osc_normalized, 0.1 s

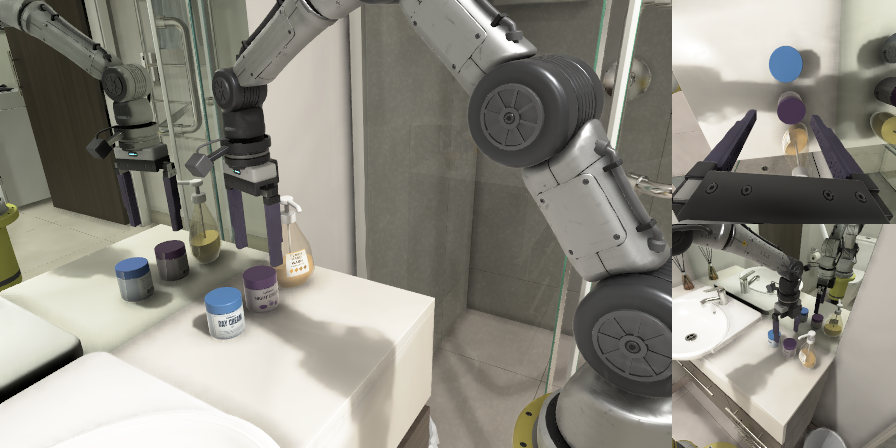R 429 -282 109, 0 0 -100, 82 -58 0, 80. Camera 166 363 429, 20 -90 -38, -98 -19 -4

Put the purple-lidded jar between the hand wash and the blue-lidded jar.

[-0.052, 0.085, 0.058, 0.000, 0.000, 0.000, -1.00]
